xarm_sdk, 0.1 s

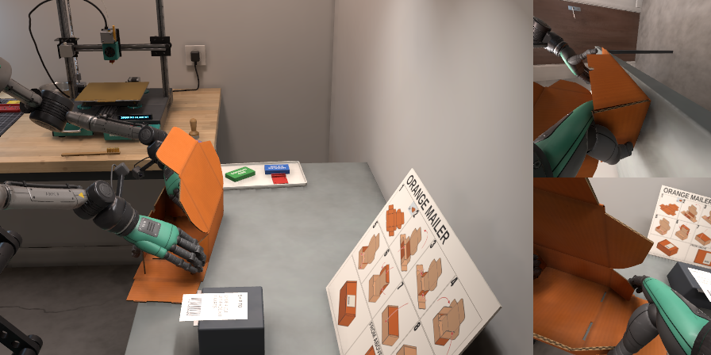R 532 -136 901, 7 40 -91, 98 -18 0, 96, tips 15 -24 117, 21 117 118, 4 117 119, -12 118 115, -28 113 96. L 586 117 886, 75 -8 -65, 14 99 4, 38, tips 15 -27 125, 21 -79 127, 4 -81 125, -14 -76 123, -27 -80 109. Base. Camera 691 -1222 1571, 4 91 -41, 100 -4 -1
right.set_servo_cartesian([531.5, -135.7, 900.6, 180.0, -24.0, 79.6])
right.set_gripper_position(850)
right.move_thumb(15.0, -23.7, 117.0)
right.move_index(20.7, 116.9, 117.5)
right.move_middle(4.1, 117.4, 119.0)
right.move_ring(-12.4, 118.0, 114.8)
right.move_little(-27.6, 112.5, 96.3)
left.set_servo_cartesian([586.2, 117.3, 886.1, 176.3, 49.2, 169.3])
left.set_gripper_position(333)
left.move_thumb(15.3, -27.0, 124.7)
left.move_index(20.8, -78.8, 127.0)
left.move_middle(3.7, -80.5, 125.4)
left.move_ring(-14.1, -76.0, 122.8)
left.move_little(-27.3, -80.1, 109.0)
base.move(0.0, 0.0, 0.0)

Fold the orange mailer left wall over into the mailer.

right.set_servo_cartesian([531.6, -135.9, 900.0, 180.0, -23.9, 79.7])
right.move_thumb(14.2, -22.9, 116.9)
right.move_index(21.3, 117.2, 116.9)
right.move_middle(4.1, 116.8, 119.4)
right.move_ring(-12.3, 117.8, 115.3)
right.move_little(-28.4, 114.9, 94.1)
left.set_servo_cartesian([586.0, 117.4, 883.4, 175.9, 47.4, 169.0])
left.set_gripper_position(316)
left.move_thumb(14.8, -29.5, 124.2)
left.move_index(20.8, -78.6, 127.0)
left.move_middle(3.7, -80.4, 125.4)
left.move_ring(-13.9, -75.7, 122.6)
left.move_little(-27.2, -80.3, 108.9)
base.move(0.1, 0.2, 0.0)
